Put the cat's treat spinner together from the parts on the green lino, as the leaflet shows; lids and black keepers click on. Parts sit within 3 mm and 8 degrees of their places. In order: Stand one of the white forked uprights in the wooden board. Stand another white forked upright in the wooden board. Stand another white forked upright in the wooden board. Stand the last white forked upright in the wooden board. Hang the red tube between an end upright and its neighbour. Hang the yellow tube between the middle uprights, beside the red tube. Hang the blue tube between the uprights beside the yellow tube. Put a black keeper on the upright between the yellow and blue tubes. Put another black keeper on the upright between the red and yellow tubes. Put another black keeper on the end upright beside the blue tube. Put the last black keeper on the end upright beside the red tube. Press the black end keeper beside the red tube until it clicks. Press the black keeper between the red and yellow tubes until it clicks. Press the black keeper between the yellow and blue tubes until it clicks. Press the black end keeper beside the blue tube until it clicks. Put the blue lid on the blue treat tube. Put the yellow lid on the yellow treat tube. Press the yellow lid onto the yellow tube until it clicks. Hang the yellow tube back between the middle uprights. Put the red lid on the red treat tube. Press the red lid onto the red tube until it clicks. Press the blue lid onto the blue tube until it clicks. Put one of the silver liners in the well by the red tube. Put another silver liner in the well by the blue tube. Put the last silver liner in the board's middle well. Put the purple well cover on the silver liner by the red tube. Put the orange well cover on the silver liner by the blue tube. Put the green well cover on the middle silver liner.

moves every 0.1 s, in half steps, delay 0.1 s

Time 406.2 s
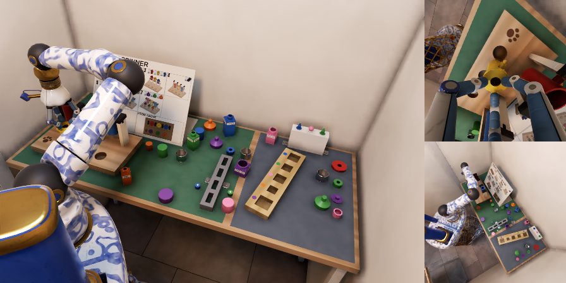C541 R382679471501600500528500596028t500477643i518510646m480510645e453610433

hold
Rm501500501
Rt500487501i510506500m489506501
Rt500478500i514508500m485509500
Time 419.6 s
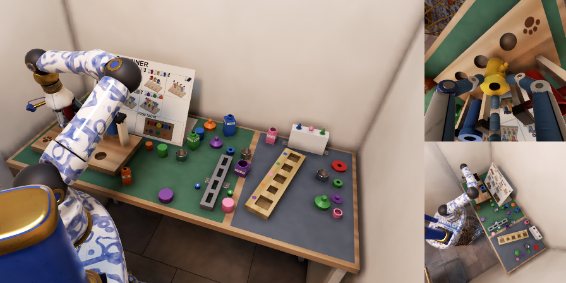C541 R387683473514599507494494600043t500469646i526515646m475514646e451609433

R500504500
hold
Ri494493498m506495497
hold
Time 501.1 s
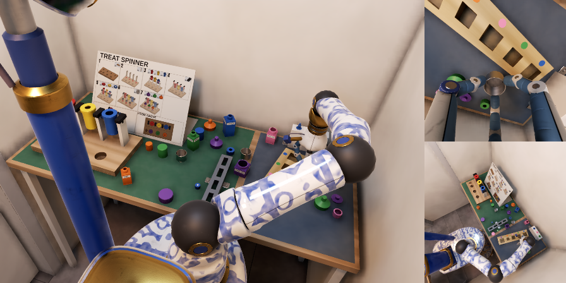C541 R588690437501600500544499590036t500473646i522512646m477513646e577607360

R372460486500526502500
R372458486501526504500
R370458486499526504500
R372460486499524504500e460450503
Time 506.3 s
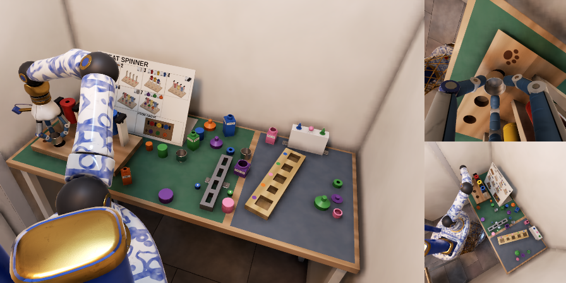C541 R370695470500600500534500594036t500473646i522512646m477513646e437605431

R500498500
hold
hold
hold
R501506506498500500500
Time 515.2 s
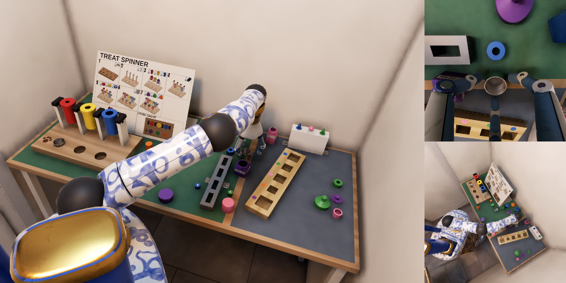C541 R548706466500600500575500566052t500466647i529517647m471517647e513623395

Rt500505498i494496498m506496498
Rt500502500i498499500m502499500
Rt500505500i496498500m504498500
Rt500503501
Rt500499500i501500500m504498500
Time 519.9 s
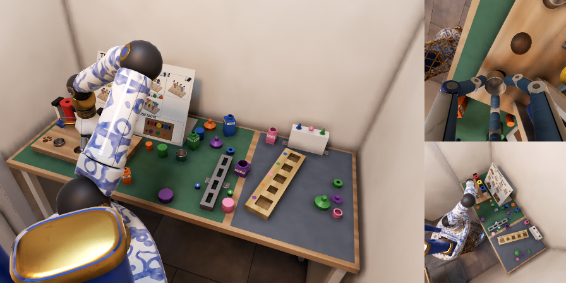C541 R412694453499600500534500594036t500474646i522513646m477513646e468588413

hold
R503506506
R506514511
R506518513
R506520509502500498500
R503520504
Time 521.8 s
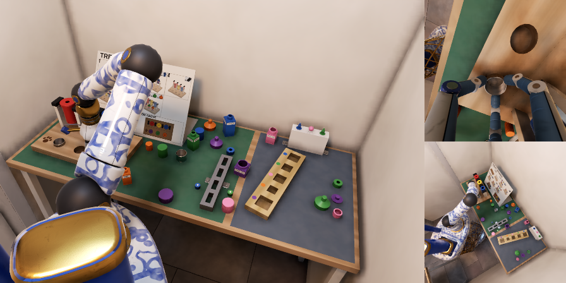C541 R413703456500600501534499594036t500474646i523513646m478513646e467593418

Rt500504499i495497498m504497499
Rt500500499i501500500m501500500
Rt500499500m500501500
Rt500498500i502501500m499501500
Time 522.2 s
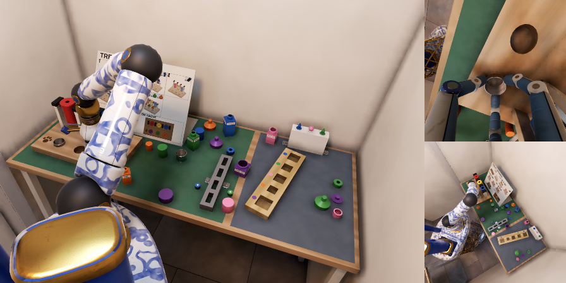C541 R413703456500600501534499594038t500473646i524513647m477514646e467593418

Rt500498500i502501500m498501500
Rt500497500i502501500m497501500
Rt500496500i503502500m497502500
Rm497502500
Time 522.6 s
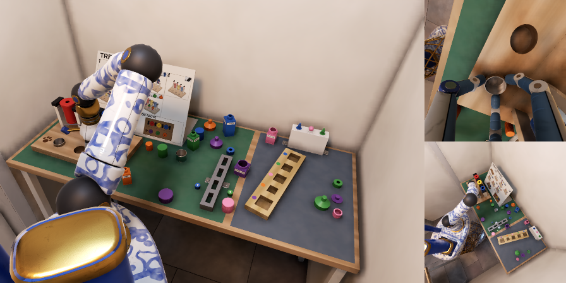C541 R413703456500600501534499594043t500471646i526514647m475515647e467593418

Rm497501500
Rt500499500i501501500
Rt500499500
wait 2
R500488500t500498500i502502500m498501500
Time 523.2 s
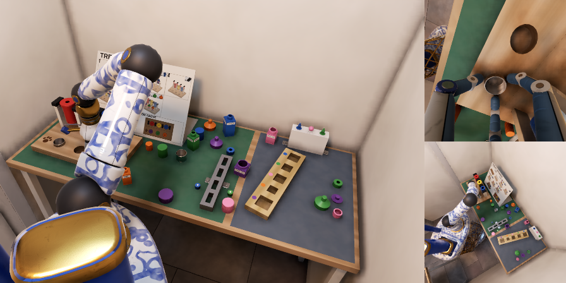C541 R413703456500600501534499594049t500467646i528516647m472516647e467593418

R504476497
R517464491t500498500i502501500
R536458484
R563460468
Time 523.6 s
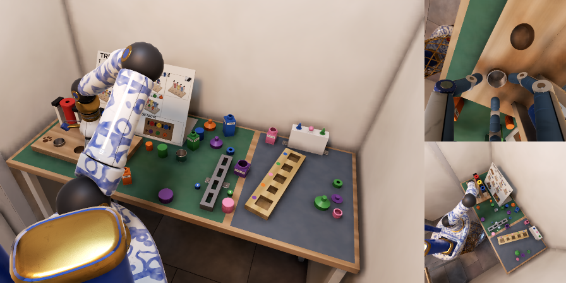C541 R416696454500600501534499594054t500465646i530517647m470517647e470588412

R588466458
R604472457498498500500
R610476466
R613480486
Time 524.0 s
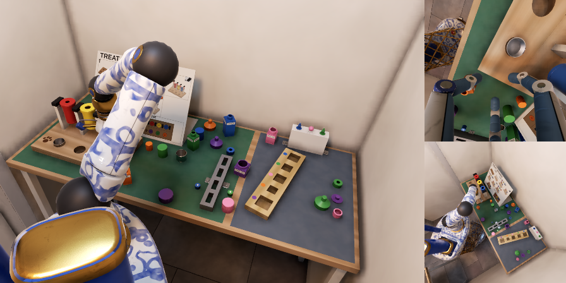C541 R436690446500600501533499594054t500465646i530517647m470517647e481581395

R616484504
R616490524498498498500
R612494537
R608496548500498498500
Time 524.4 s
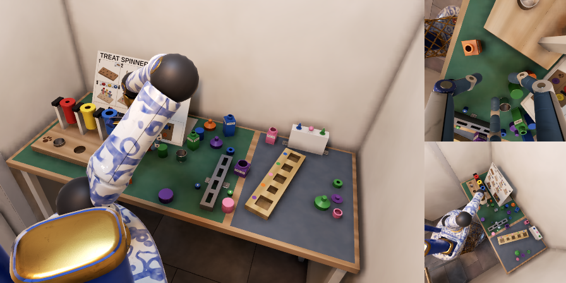C541 R460687449499600500532500595054t500465646i530517647m470517647e492584386

R607498554
R603500557
R595504554
R570520538502498498500
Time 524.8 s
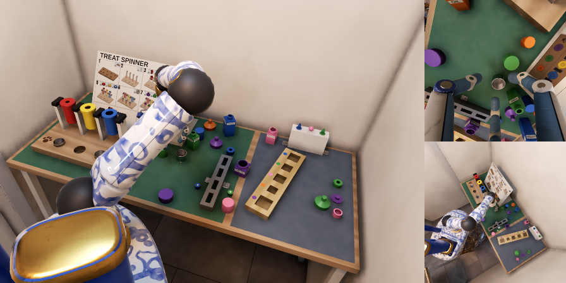C541 R481687460499600499532501595054t500465646i530517647m470517647e499592388

R541536523
R516530511
R505514505
hold
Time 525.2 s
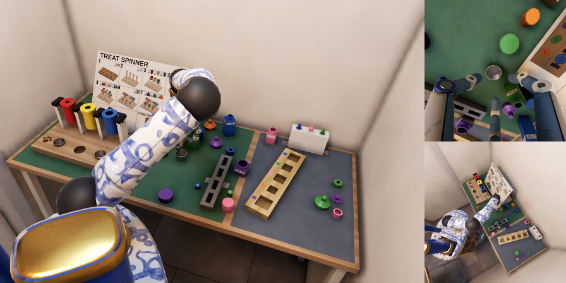C541 R487692463500600500531500595054t500465646i530517647m470517647e501597390

R498502500500500500500
hold
hold
hold
R497516496
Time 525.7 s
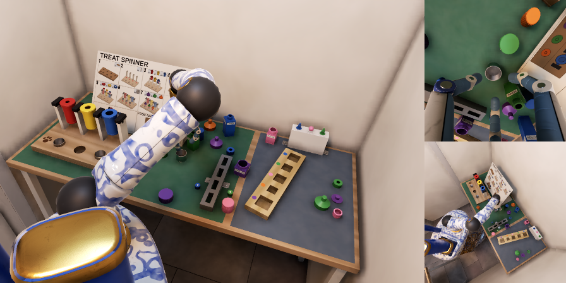C541 R487693463500600500531500595054t500465646i530517647m470517647e501597390

R495534493500502500500
R497546494
R499548496
R498542498
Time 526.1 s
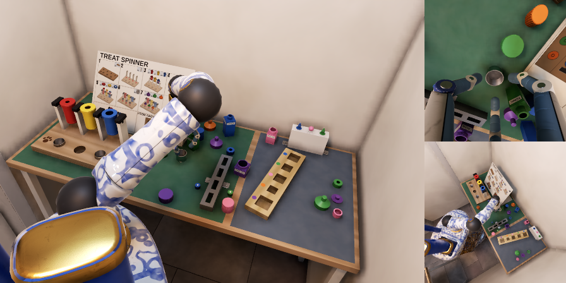C541 R486700462500600500531500595054t500465646i530517647m470517647e503600392

R498528498
R500514500
hold
hold
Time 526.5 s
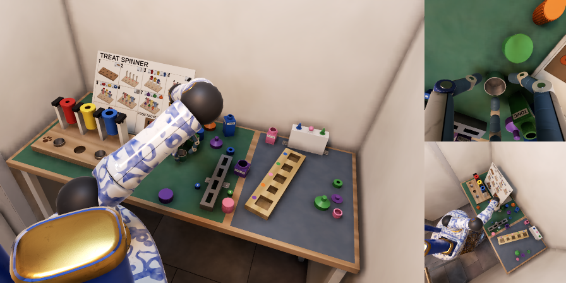C541 R486705462500600500531500595054t500465646i530517647m470517647e503602393

hold
Rt500505500i494497500m505497500
Rt500511500i490494500m510495500
Rt500502500i496498499m503498499
Rt500506498i492495497m508496497
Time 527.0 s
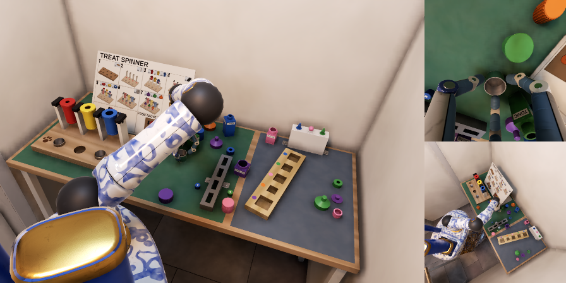C541 R486705462500600500531500595041t500472647i525514647m475514647e503602393

Rt500503500i499499500m503498500
Ri501500501
Rt500501500i498499500m501499500
Rt500503498i492496497m505497497
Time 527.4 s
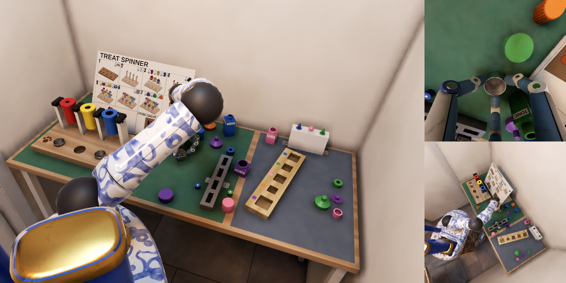C541 R486705462500600500531500595038t500473647i524514647m477514647e503602393

hold
Rt500506498i492496497m507496497
hold
Ri492496497
Rt500507498i491495497m509495497
hold
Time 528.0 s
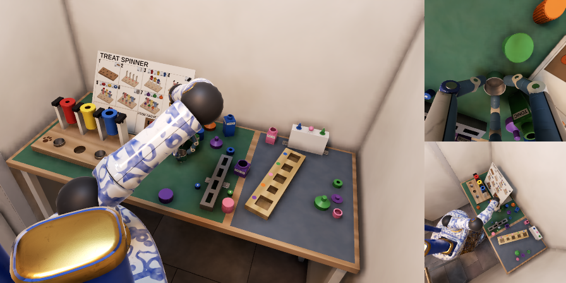C541 R486705462500600500531500595036t500473646i522513646m477513646e503602393

hold
R498482498
R496460499
R487432494
R470414489
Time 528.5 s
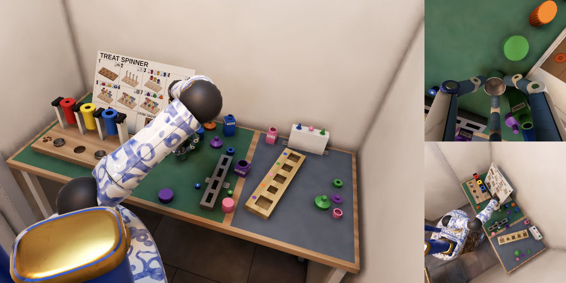C541 R485698461500600500531500595036t500473646i522513646m477513646e502598391

R439418478
R409434467t500507498i490495496
R389462461e460456491
R381484456498502500500e460464501
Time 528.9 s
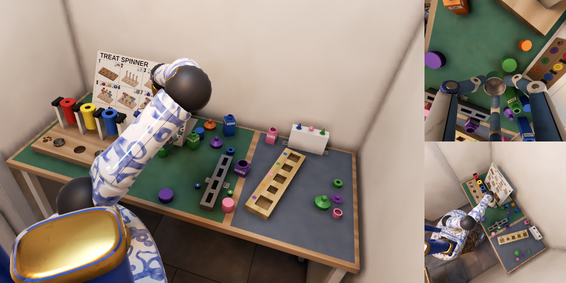C541 R468684456500600501531499595036t500473646i522513646m477513646e494586386

R377498459
R374502465
R370504474
R369506484
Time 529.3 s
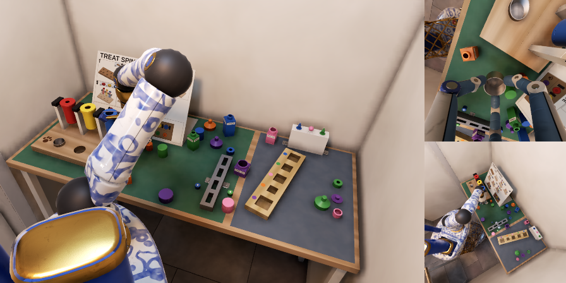C541 R446684449501600500532500595036t500473646i521513646m477513646e486582389

R370510499500502502500
R370512513
R373512528
R377512540
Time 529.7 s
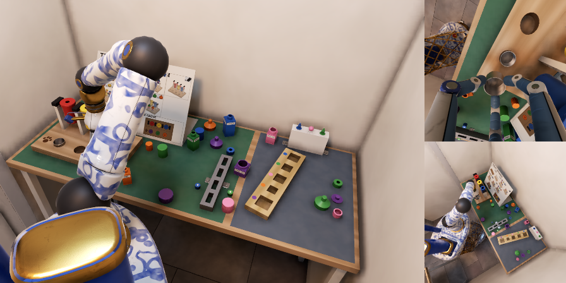C541 R419686450501600500533500594036t500473646i521513646m477513646e473581401

R382514547
R389518548
R416528539
R446536526
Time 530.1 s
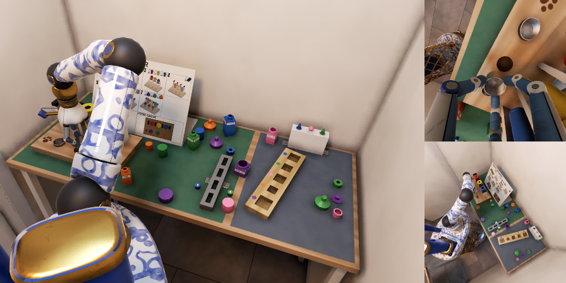C541 R394690460501600499533500594036t500473646i521513646m477513646e455591421

R478526514
R493512505
hold
R502502500500500502500
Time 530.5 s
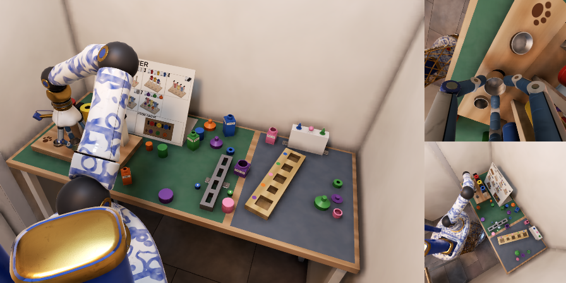C541 R391694462501600500533500594036t500473646i521513646m477513646e452594424

hold
hold
R500498500
hold
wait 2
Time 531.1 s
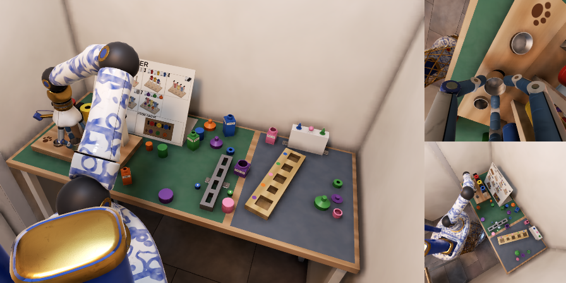C541 R391694462500600500533500594036t500473646i521513646m477513646e452594423

R503508506
R506516511498500502500
R506520511
R503520506
R500520502
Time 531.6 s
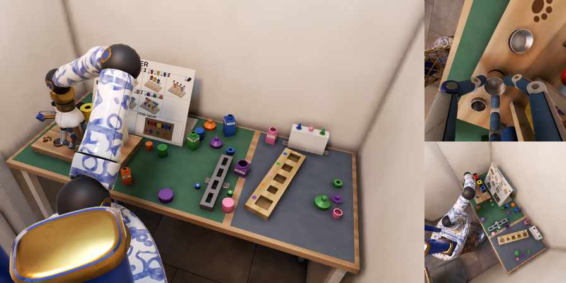C541 R392697464499600499533501594036t500473646i521513646m477513646e453597425

R500520500
R500512500
R500506500
hold
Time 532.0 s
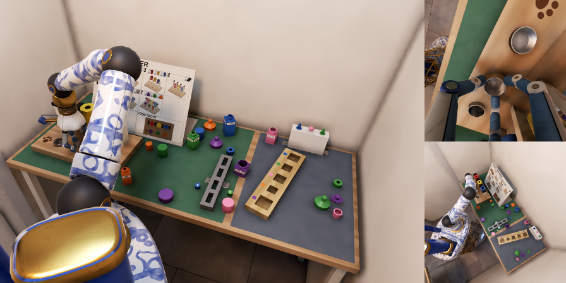C541 R392700464499600499533501594036t500473646i521513646m477513646e453598426

hold
R500496500
R500488500
R500486500
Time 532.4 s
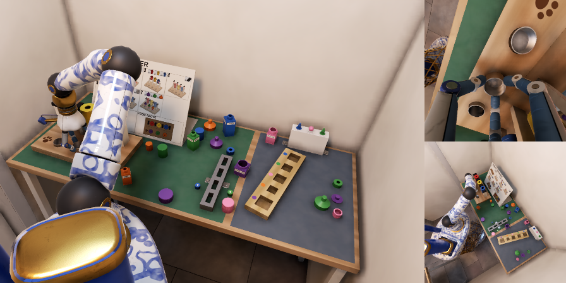C541 R392700464499600499533501594036t500473646i521513646m477513646e453598426

R500486500500498500500
R500492500500484500500
R500498500500468500500
R500500500500454500500
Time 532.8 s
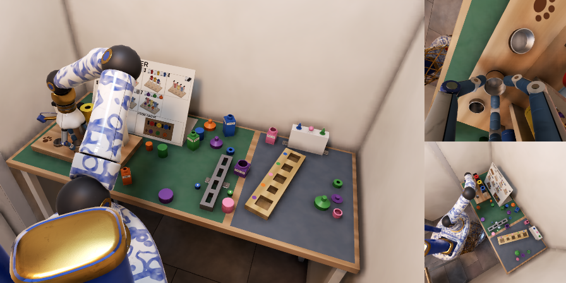C541 R392698464499600499526501597036t500473646i521513646m477513646e454598426

R502498500500448500500
R500500498500450500500
R500502498500458500500
R500506500500476500500
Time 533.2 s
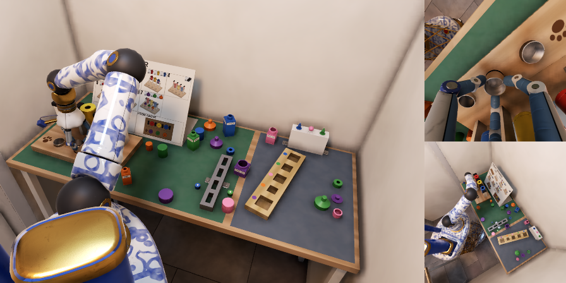C541 R392698464499600499491501600036t500473646i521513646m477513646e456601427

R500514500500492500500
R500520500
R500520500
R500514500
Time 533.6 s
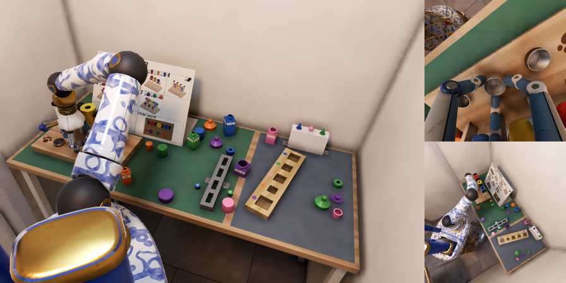C541 R392700464499600499484501599036t500473646i521513646m477513646e456602428

R500508500
R500504500
hold
hold
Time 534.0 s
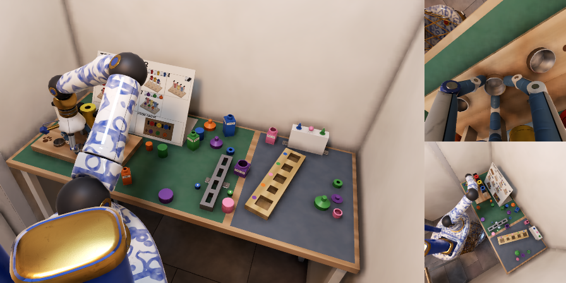C541 R392703464499600499484501599036t500473646i521513646m477513646e456603429

hold
Rt500504499i495497498m505497498
Rt500501500i499500500m501500500
Rt500499500i501501500m499501500
Rt500498500i501501500m498501500
Rt500497500i502501500m498501500
